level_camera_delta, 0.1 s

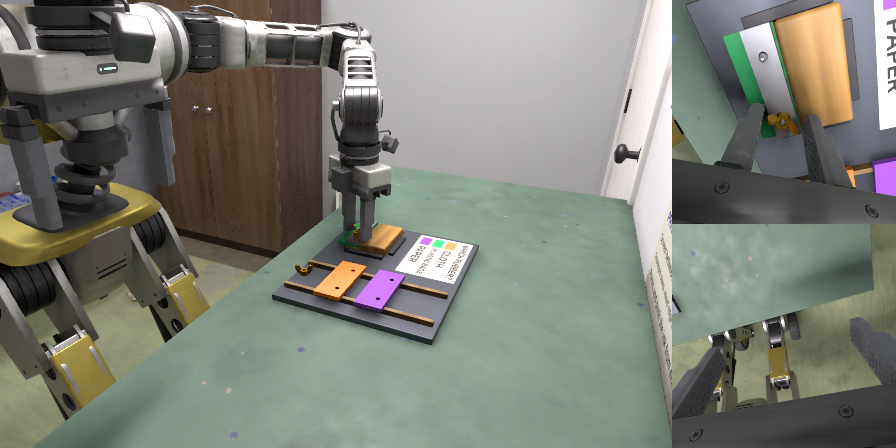R -201 153 413, 0 100 0, -49 0 -87, 110. L 38 351 765, 0 100 0, 58 0 -82, 35. Base. Camera 397, 0 41 91, 100 0 0

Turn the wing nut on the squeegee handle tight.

R500500500 L500500500500441500500 B500500500
